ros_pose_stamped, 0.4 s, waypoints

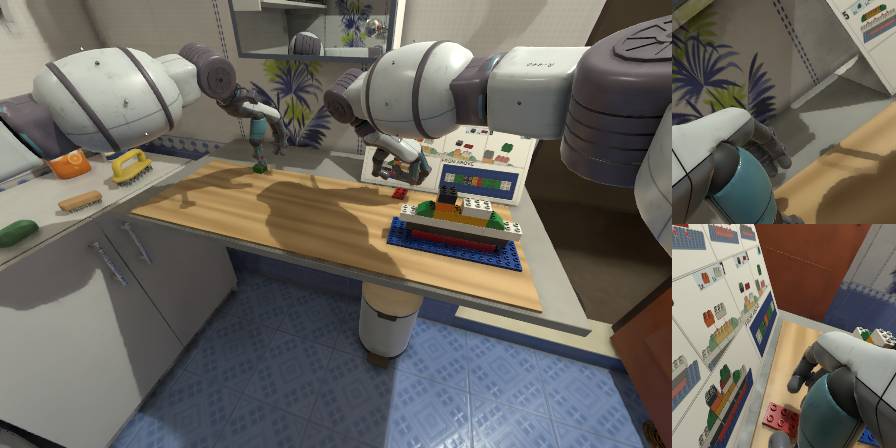R 905 -23 46, 22 -8 -97, -27 -96 1, 32, tips 24 22 137, 24 94 138, 9 55 93. L 914 333 87, 4 -1 -100, -97 22 -4, 58, tips 22 -18 153, 34 -97 155, 9 -97 155. Base. Head 11 38. Camera 265 17 385, 77 15 -61, 20 -98 0
right_pose: {position: {x: 0.9054, y: -0.0233, z: 0.0461}, orientation: {x: 0.984, y: -0.132, z: 0.117, w: 0.022}}
right_gripper: {position: 0.0321}
right_thumb: {thumb_x: 0.0237, thumb_y: 0.0219, thumb_z: 0.1367}
right_index: {index_x: 0.0237, index_y: 0.0943, index_z: 0.1382}
right_middle: {middle_x: 0.0087, middle_y: 0.0546, middle_z: 0.0930}
left_pose: {position: {x: 0.9144, y: 0.3332, z: 0.0874}, orientation: {x: -0.624, y: 0.781, z: -0.016, w: 0.014}}
left_gripper: {position: 0.0583}
left_thumb: {thumb_x: 0.0217, thumb_y: -0.0184, thumb_z: 0.1531}
left_index: {index_x: 0.0340, index_y: -0.0968, index_z: 0.1545}
left_middle: {middle_x: 0.0090, middle_y: -0.0973, middle_z: 0.1546}
base: {forward: 0.0000, left: 0.0000, turn_left: 0.000}
head: {pan: 0.198, tilt: 0.660}

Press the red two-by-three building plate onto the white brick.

right_pose: {position: {x: 0.9064, y: -0.0226, z: 0.0480}, orientation: {x: 0.984, y: -0.133, z: 0.119, w: 0.021}}
right_thumb: {thumb_x: 0.0237, thumb_y: 0.0217, thumb_z: 0.1366}
right_index: {index_x: 0.0236, index_y: 0.0944, index_z: 0.1382}
right_middle: {middle_x: 0.0087, middle_y: 0.0547, middle_z: 0.0930}
left_pose: {position: {x: 0.9415, y: 0.3968, z: 0.0715}, orientation: {x: -0.624, y: 0.781, z: -0.018, w: 0.018}}
left_gripper: {position: 0.0578}
left_thumb: {thumb_x: 0.0218, thumb_y: -0.0180, thumb_z: 0.1529}
left_index: {index_x: 0.0339, index_y: -0.0962, index_z: 0.1545}
left_middle: {middle_x: 0.0095, middle_y: -0.0972, middle_z: 0.1545}
base: {forward: 0.0001, left: 0.0001, turn_left: 0.000}
